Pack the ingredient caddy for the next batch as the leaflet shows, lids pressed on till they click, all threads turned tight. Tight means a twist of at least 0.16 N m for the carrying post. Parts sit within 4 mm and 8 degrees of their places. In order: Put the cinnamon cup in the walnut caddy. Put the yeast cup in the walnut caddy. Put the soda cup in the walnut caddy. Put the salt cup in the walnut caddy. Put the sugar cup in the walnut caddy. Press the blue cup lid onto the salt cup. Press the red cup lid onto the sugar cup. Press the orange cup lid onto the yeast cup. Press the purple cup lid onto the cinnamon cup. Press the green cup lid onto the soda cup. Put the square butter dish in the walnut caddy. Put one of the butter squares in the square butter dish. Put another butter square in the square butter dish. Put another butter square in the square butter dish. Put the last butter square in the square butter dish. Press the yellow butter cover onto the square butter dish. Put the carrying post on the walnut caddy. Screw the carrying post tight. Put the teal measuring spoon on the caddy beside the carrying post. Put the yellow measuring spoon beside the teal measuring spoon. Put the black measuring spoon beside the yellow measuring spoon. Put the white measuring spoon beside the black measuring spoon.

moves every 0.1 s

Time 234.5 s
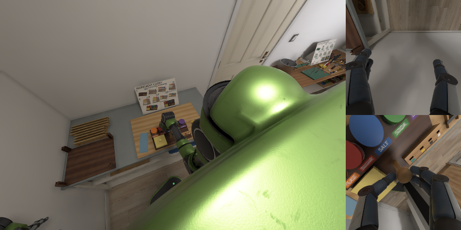C555 R498724361533594491591466476027t500478645i512521647m488522646e533657284 L344697206486599502525505403126t500575645i512426647m488426647e431654207 E455555

Rt500509497i500494498m500494498
Rt500517493i500487495m500487495
Rt500524490i500482493m500482494
R501500500500501500500t500522491
R501500500500504500500m500483494
R501500500500509500500
R501500500500515500500i500482494
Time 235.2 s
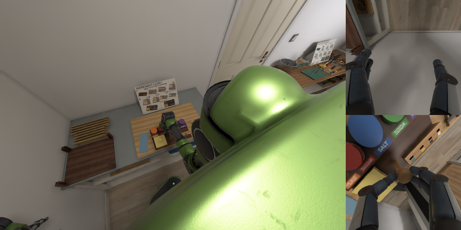C555 R498724361532594490590466473025t500479644i512521646m488521646e533657284 L344697206486599502525505403126t500575645i512426647m488426647e431654207 E455555

R502500500500520500500
R502500500500524499500
R501500500500526499500
R501500499500528499500
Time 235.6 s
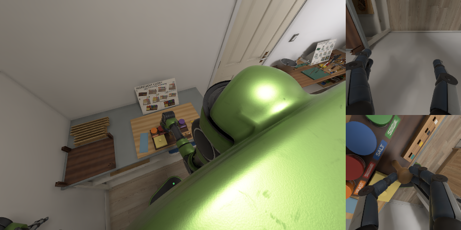C555 R498724361529594483582466453024t500480643i512519646m488522647e533657284 L344697206486599502525505403126t500575645i512426647m488426647e431654207 E455555

R501500498500528500500t500519493i500485494m500480493
R501500497500527500500
R500500496500523500500m500478491
R499500496499518499500
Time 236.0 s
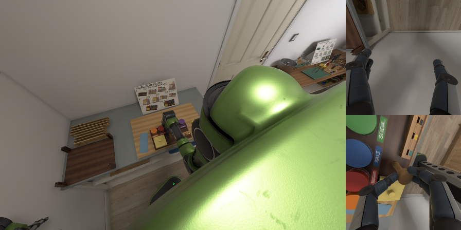C555 R499724361523594476565467432022t500481643i512516645m488524647e532657284 L344697206486599502525505403126t500575645i512426647m488426647e431654206 E455555

R498500496499512499500i500489496m500477491
hold
hold
hold
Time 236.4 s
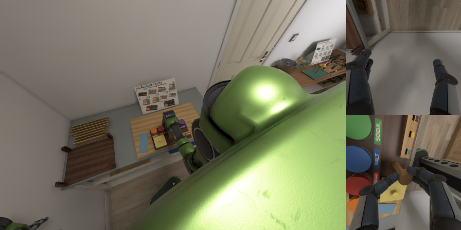C555 R499724362521594474558466426021t500482643i512515645m488524647e532657285 L344697206486599502525505403126t500575645i512426647m488426647e431654207 E455555

Rt500516494i500491497m500475490
hold
Rt500512496i500493497m500481493
Rt500504499i500498499m500493498
R497499496t500499500i500501500m500501500
Rt500498500i500502500m500502500
Rt500497500i500502500m500503500
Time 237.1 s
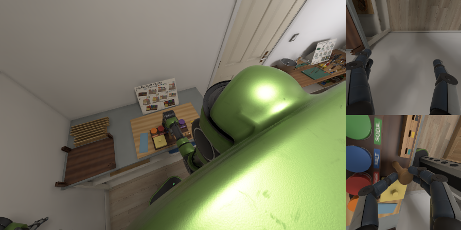C555 R499724361521594473558466426026t500480643i512519646m488527647e532657285 L344697206486599502525505403126t500575645i512426647m488426647e431654207 E455555

R499499497500501500500t500496500i500502500m500504500
R499497498t500492501i500509500
R500491499t500490502i500510500m500501499
R501484500t500494501i500509500
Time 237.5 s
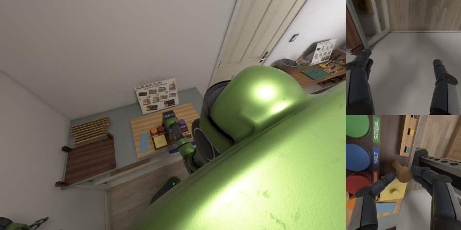C555 R499723361521594473557466425040t500472644i512527646m488530647e533657285 L344697206486599502525505403126t500575645i512426647m488426647e431654207 E455555

R504479502500500501500t500498501i500503501
R509479506501499502500
R522489516502498504500
R537501526503497506500i500499500
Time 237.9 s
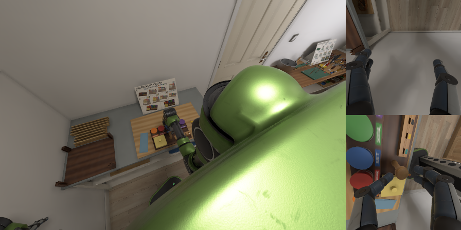C555 R501717363519595474558468426043t500470645i512530647m488529647e533657284 L344697206486599502525505403126t500575645i512426647m488426647e431654207 E455555

R551514535504497508500
R561521540505497509500
R568524542505496510500
R572526539506496510500
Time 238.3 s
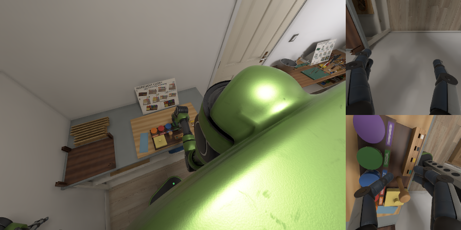C555 R518723375511597478564477427043t500470645i512530647m488529646e534657289 L344697206486599502525505403126t500575645i512426647m488426647e431654207 E455555

R575526534506496511500
R577526528506496511500
R579525521506496511500
R580525515505496510500
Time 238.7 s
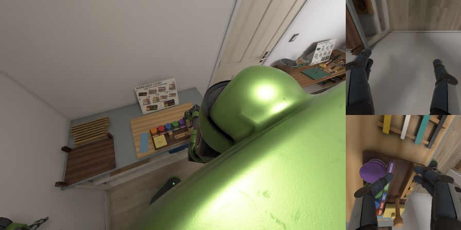C555 R542732385499599484569489429043t500470645i512530647m488529646e538656299 L344697206486599502525505403126t500575645i512426647m488426647e431654207 E455555

R577524510505496510500
R570523506504496509500
R553520504504497507500
R534517502
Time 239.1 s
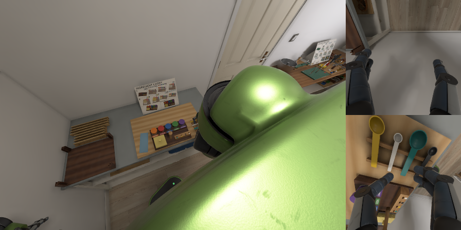C555 R564740388489599489573500431043t500470645i512530647m488529646e549651310 L344697206486599502525505403126t500575645i512426647m488426647e431654207 E455555

R517511500
hold
hold
R501499499500500500500
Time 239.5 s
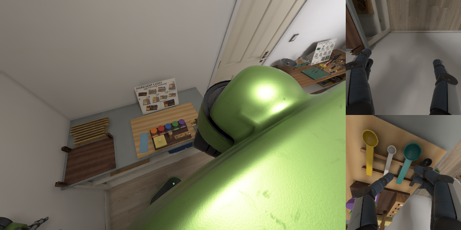C555 R568743389488599490573502432043t500470645i512530647m488529646e552650314 L344697206486599502525505403126t500575645i512426647m488426647e431654207 E455555

hold
hold
R500500499
Rt500509500m500490500
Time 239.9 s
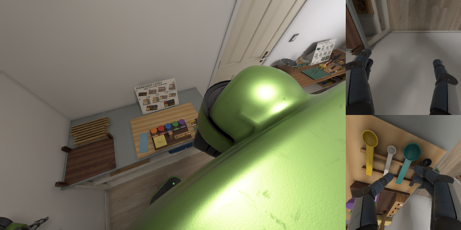C555 R569742389488599489573502432043t500470645i512530647m488529646e552649314 L344697206486599502525505403126t500575645i512426647m488426647e431654207 E455555

hold
hold
Rt500503500
hold
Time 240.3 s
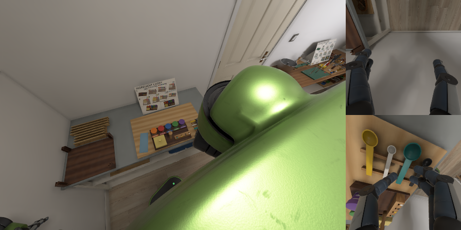C555 R568743389488599489573502432029t500479645i512530647m488520646e552649314 L344697206486599502525505403126t500575645i512426647m488426647e431654207 E455555

hold
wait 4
R501503498501500501500
R501507497
R501512497
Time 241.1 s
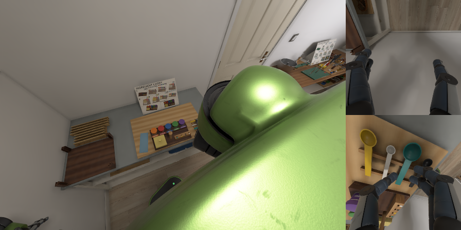C555 R569744388487599490573503432029t500479645i512530647m488520646e553649314 L344697206486599502525505403126t500575645i512426647m488426647e431654207 E455555

R500514498501500501500
R500515499
R501513499
hold
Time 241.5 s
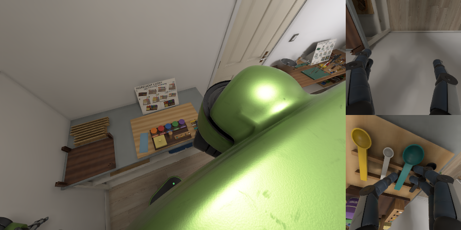C555 R568749388486599490573504432029t500479645i512530647m488520646e555648317 L344697206486599502525505403126t500575645i512426647m488426647e431654207 E455555

R501504499500500500500
R500501499
Rm500501501
Rm500502501
hold
Rm500503501
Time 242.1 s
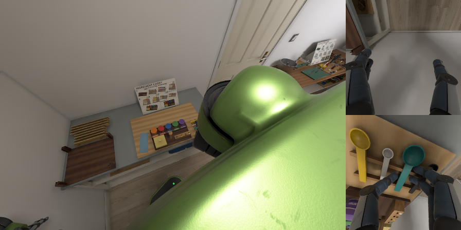C555 R568749388486599490573503432029t500479645i512530647m488519647e555647318 L344697206486599502525505403126t500575645i512426647m488426647e431654207 E455555

Rt500508500m500502501
Rm500493501
hold
Rt500503500
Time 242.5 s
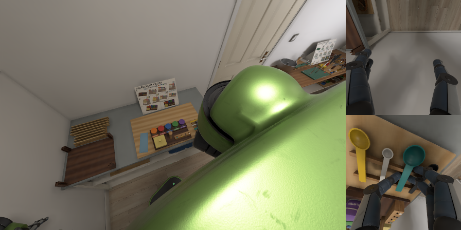C555 R568749388486599490573503432020t500486646i512530647m488515648e555647318 L344697206486599502525505403126t500575645i512426647m488426647e431654207 E455555

Rt500502500m500496500
Rt500503500m500496500
Rt500505499i500499500m500495500
hold
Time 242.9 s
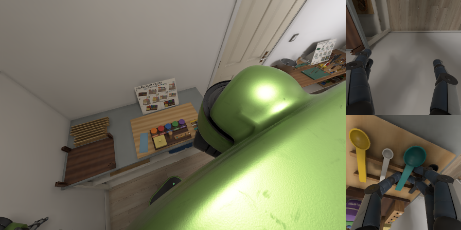C555 R568749388486599490573503432018t500487646i512529647m488514649e555647318 L344697206486599502525505403126t500575645i512426647m488426647e431654207 E455555

Rt500506498m500494500
Rt500505497
hold
hold
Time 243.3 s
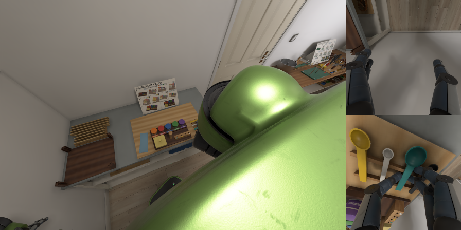C555 R568749388486599490573503432017t500489645i512529647m488515651e555647318 L344697206486599502525505403126t500575645i512426647m488426647e431654207 E455555

R500493499
R500486499503498499500
R498474497510493496500
R495465495518487492500
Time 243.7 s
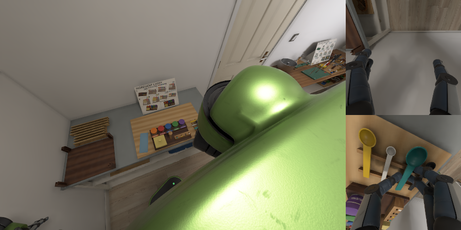C555 R568745388489599495576505435016t500489644i512529647m488515651e553649314 L344697206486599502525505403126t500575645i512426647m488426647e431654207 E455555

R486459488526481488500
R476457483532477485500
R465463477535475484500
R458472473536474484500
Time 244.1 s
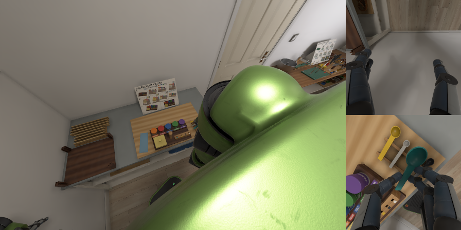C555 R561732384502596528590510459016t500489644i512529647m488515651e540657291 L344697206486599502525505403126t500575645i512426647m488426647e431654207 E455555

R453482470536474484500
R451489469536474484500
R451494469537474484500
R451496469537474484500
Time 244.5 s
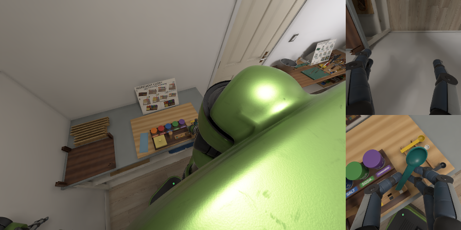C555 R545728376504577564599503490016t500489644i512529647m488515651e529656267 L344697207486599502525505403126t500575645i512426647m488426647e431654207 E455555

R451497469537474484500
R452498470536474484500
R452499470536474484500
R453499471536474484500
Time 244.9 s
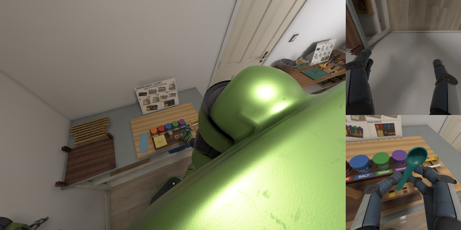C555 R529727367493546588597484516016t500489644i512529647m488515651e524653254 L344697207486599502525505403126t500575645i512426647m488426647e431654208 E455555

R454499472536475484500
R457499474534476485500
R465501478527481488500
R476502484519486491500
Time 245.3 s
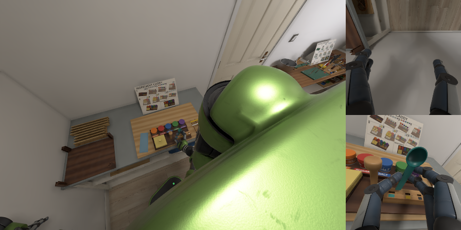C555 R515727359475516596587461529016t500489644i512529647m488515651e525652251 L344697207486599502525505403126t500575645i512426647m488426647e431654207 E455555

R486504491511492495500
R494504496
R498503499
R501502500501499500500
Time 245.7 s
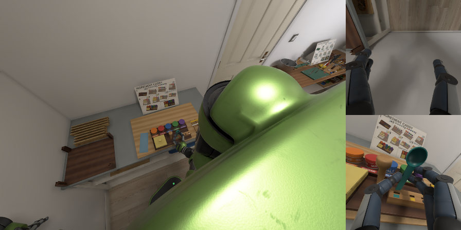C555 R513728357471511595584456531016t500489644i512529647m488515651e526653252 L344697207486599502525505403126t500575645i512426647m488426647e431654207 E455555

hold
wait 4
R501500500
hold
R501501500
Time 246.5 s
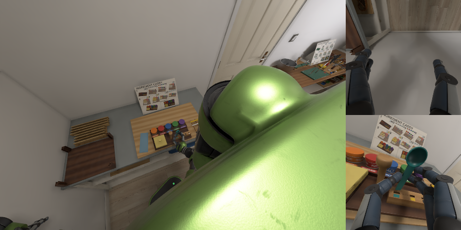C555 R513728358471510595584456531016t500489644i512529647m488515651e526653253 L344697207486599502525505403126t500575645i512426647m488426647e431654207 E455555

hold
hold
hold
R501495500
R500491500
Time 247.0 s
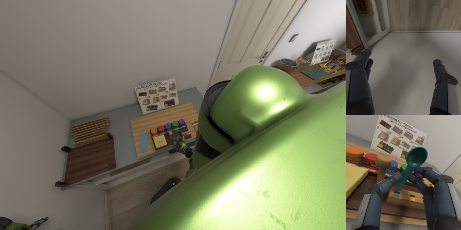C555 R513728358471510595584456531016t500489644i512529647m488515651e526653253 L344697207486599502525505403126t500575645i512426647m488426647e431654207 E455555

R499495501
R499503501
hold
hold
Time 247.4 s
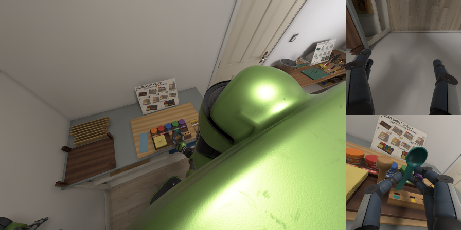C555 R512728358471510595584456531016t500489644i512529647m488515651e526653253 L344697207486599502525505403126t500575645i512426647m488426647e431654208 E455555

R501502500
hold
hold
hold
R500500499
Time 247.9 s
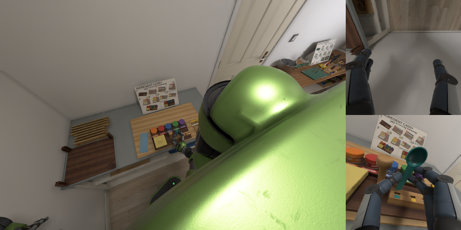C555 R512728358471510595584456531016t500489644i512529647m488515651e526653253 L344697207486599502525505403126t500575645i512426647m488426647e431654207 E455555

R499500499 B499499500
R497500499 B498497500
R495500499 B496495500
R494499499 B495494500
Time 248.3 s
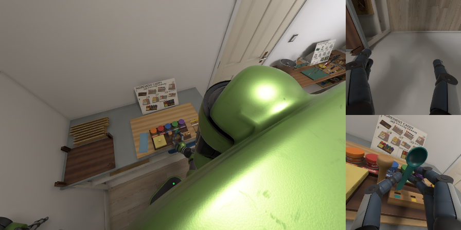C555 R511728358471510595584456531016t500489644i512529647m488515651e527653252 L344697207487599502525505403126t500575645i512426647m488426647e431654207 E455555

R492499499 B494493500
R490499499 B494492500
R487500499 B493491500
R484500498 B492490500
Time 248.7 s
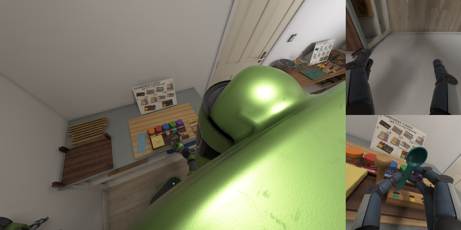C555 R507728358471510595584456531016t500489644i512529647m488515651e530653251 L344697207486599502525505403126t500575645i512426647m488426647e430654207 E455555

R483500497 B491489500
R482500497 B491488501
R482500497 B490487501
R481500497 B490487500
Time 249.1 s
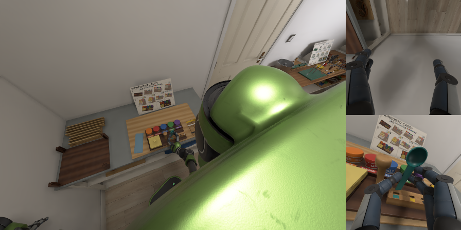C555 R501728357471510595584456531016t500489644i512529647m488515651e536652250 L344697207486599502525505403126t500575645i512426647m488426647e430654207 E455555

R480500497 B490487500
R480500497 B490487500
R479500497 B489486500
R480500497 B490487500
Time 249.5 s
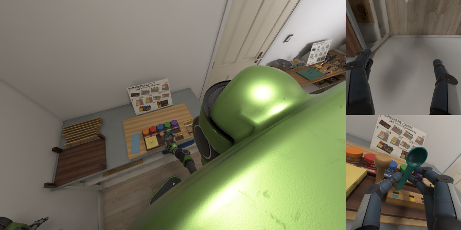C555 R494728356471510595584456531016t500489644i512529647m488515651e543652251 L344697207486599502525505403126t500575645i512426647m488426647e430654207 E455555

R481500497 B490487500
R481500497 B491488500
R482500497 B491489500
R484500498 B492490500
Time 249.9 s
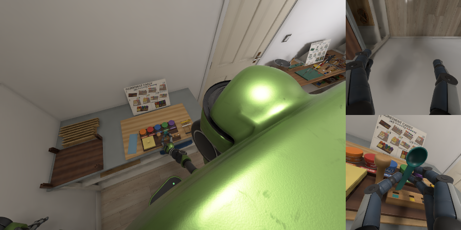C555 R487728355471510595584456531016t500489644i512529647m488515651e548653255 L343697207486599502525505403126t500575645i512426647m488426647e430654207 E455555

R485499498 B493491500
R487499498 B494492500
R489499498 B495493500
R491500498 B496495500
